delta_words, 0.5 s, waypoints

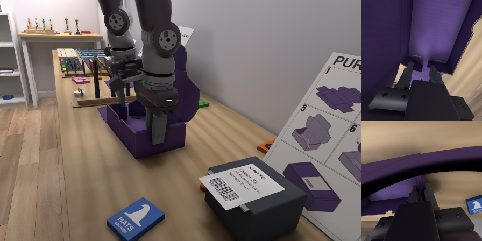R -44 269 513, -3 100 3, 54 5 -84, 19. L -136 249 704, 11 99 7, -84 13 -53, 44. Base. Camera 318, 3 40 91, 100 -6 0

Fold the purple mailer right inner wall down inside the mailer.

R right 5 down 20 near 6 tipnear 10 tipright 7 close 8 L left 3 down 10 away 1 tipaway 0 open 1 B500500500
